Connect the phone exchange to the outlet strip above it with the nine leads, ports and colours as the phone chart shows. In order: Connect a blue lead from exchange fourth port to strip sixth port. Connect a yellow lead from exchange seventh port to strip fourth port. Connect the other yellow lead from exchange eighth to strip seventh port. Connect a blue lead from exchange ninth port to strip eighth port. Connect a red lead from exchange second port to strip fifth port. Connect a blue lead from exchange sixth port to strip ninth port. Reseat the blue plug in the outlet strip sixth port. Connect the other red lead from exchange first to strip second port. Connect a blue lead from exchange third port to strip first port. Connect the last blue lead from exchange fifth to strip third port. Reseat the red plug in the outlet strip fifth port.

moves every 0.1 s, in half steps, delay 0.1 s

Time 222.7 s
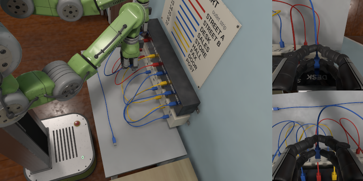C557 R505669387500600500477500597000t519497646i518505647m482511645r482488645e453631336 L517673443499600500472500596000t519503647i518493646m482487646r482510646e445626422

hold
Ri500457465 L498498499
L503498500
L504496498
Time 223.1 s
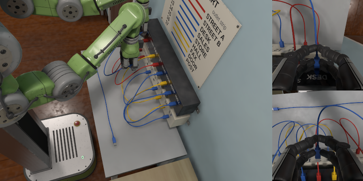C557 R505669387500600500477500597000t519497646i518506646m482511645r482488645e452631336 L517673443499600500472500596000t519503647i518493646m482487646r482510646e445626422

Rt500531478
L498498499
L496498499
hold
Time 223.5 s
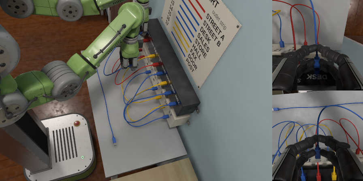C557 R505669387500600500477500597000t519497646i518506646m482511645r482488645e453631336 L517673443499600500472500596000t519503647i518493646m482487646r482510646e445625422

hold
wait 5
L497496497t500471480i500538472m500539474r500461473
L497494497t500487490i500521487m500524487r500478487
Lt500508498i500497498m500503498r500500498
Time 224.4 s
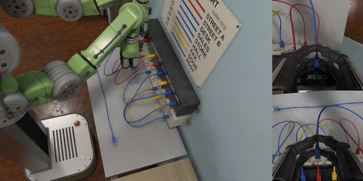C557 R505669387500600500477500597000t519497646i518506646m482511645r482488645e453631336 L517672443499600500472500596000t519504647i518493646m482487646r482510646e445626422

L497490497t500514500i500488501m500494501r500508501
L491484495t499514500i500485502m500494501r500508501
L481478495m500494501r500508501
L458474492500498500500t500503500i500495501m500497500r500504500
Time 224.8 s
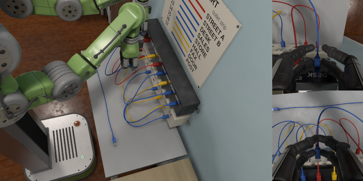C557 R505669387500600500477500597000t519497646i518506646m482511645r482488645e452631336 L516670443500600500472500596018t518518646i518484646m482483647r482517647e444625422

L438474491499494502500m500499500r500501500
L428492500499484504500i500501500m500501500r500499500
R497500503 L426514512498472509500
R495506525 L434532521497466510500r500499500
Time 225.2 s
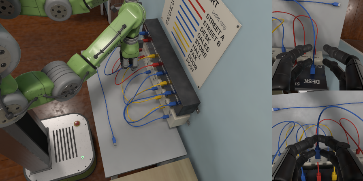C557 R505669387500600500477500597000t519497646i518506647m482511645r482488645e453631336 L502668443498600500462500592022t519519646i518481647m482481647r482519647e432625419

R494512549e513498529 L445540530498464512500
R498516573500496500500e517492542 L452544533500464513500
R505520586 L454546532501466511500
R514526581501496498500 L452546531502466510500
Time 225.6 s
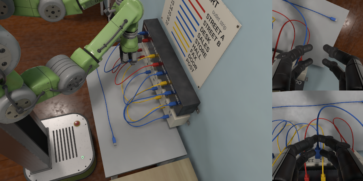C557 R505673401499600499475501597000t519497646i518506646m482511645r482488645e457630345 L491677449490599497439496579021t519519646i518481647m482482647r482519647e427627420

R523532567501496498500 L454542527501466508500
R528540548503496500500 L459538518502470507500
R532548534504498498500 L471528510503478503500
R530556520 L483514505504488501500
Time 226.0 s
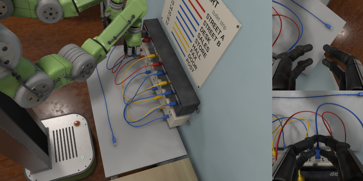C557 R510680412499600498473501596000t519497646i518506647m482511645r482488645e462630353 L483685454487599496425493566021t519519646i518481646m482482647r482519647e424629421

R526562513 L493502499502496501500
R522568508504498498500
R519572502 L500498497
R511566499
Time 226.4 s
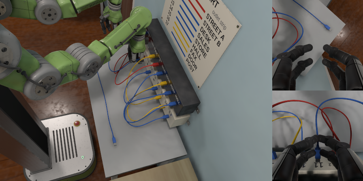C557 R515694415499600499472500596000t519497646i518506647m482511645r482488645e465631356 L482686455486599496423492563021t519519646i518481646m482482647r482519647e423630420

R504552495501500498500
R505530497
R510510500501502498500
hold
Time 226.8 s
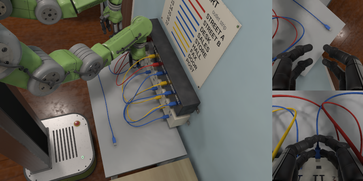C557 R517703416500600500472500596000t519497646i518506646m482511645r482488645e467633357 L482686455486599496423492563021t519519646i518481646m482482647r482519647e423630420

hold
hold
hold
R498498499
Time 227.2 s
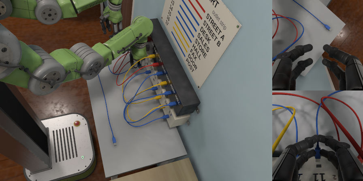C557 R518703416500600500473500596000t519497646i518506646m482511645r482488645e468632358 L482686455486599496423492563021t519519646i518481646m482482647r482519647e423630420

hold
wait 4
L498496496
hold
hold
